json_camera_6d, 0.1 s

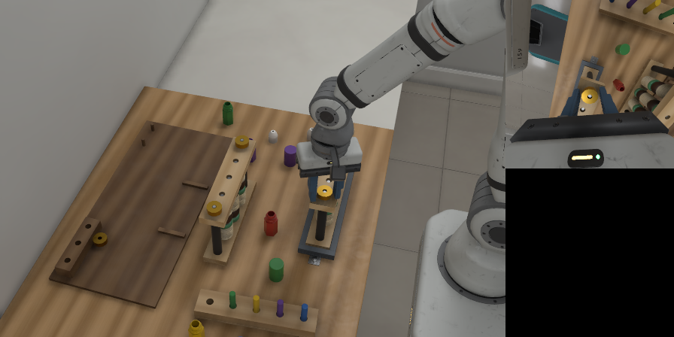R 138 46 1228, 1 69 72, -99 11 -9, 36. Base. Camera 1082, -1 -69 -72
{"arm": {"position": [0.138, 0.046, 1.228], "rotation": [0.142, 0.712, -0.688, -0.990, 0.108, -0.093], "gripper": 0.036}, "base": [0.000, 0.000, 0.000]}

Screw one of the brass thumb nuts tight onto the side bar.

{"arm": {"position": [0.137, 0.046, 1.227], "rotation": [0.329, 0.678, -0.657, -0.944, 0.243, -0.221], "gripper": 0.037}, "base": [0.000, 0.000, 0.000]}
